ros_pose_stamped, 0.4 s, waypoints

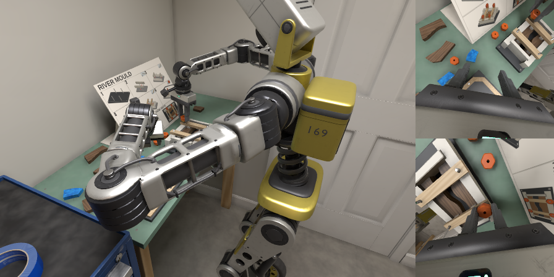R 473 -135 82, 0 0 -100, 97 -26 0, 30. L 427 156 135, 38 -45 -81, -77 -64 0, 65. Base. Camera -71 671 614, 39 -74 -55, -88 -48 2
right_pose: {position: {x: 0.4734, y: -0.1353, z: 0.0819}, orientation: {x: -0.793, y: -0.609, z: -0.001, w: 0.001}}
right_gripper: {position: 0.0297}
left_pose: {position: {x: 0.4271, y: 0.1564, z: 0.1353}, orientation: {x: 0.860, y: -0.405, z: 0.281, w: 0.132}}
left_gripper: {position: 0.0647}
base: {forward: 0.0000, left: 0.0000, turn_left: 0.000}

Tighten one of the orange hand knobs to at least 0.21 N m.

right_pose: {position: {x: 0.4727, y: -0.1359, z: 0.0818}, orientation: {x: -0.985, y: -0.174, z: 0.001, w: 0.000}}
right_gripper: {position: 0.0199}
left_pose: {position: {x: 0.4269, y: 0.1563, z: 0.1349}, orientation: {x: 0.860, y: -0.405, z: 0.281, w: 0.132}}
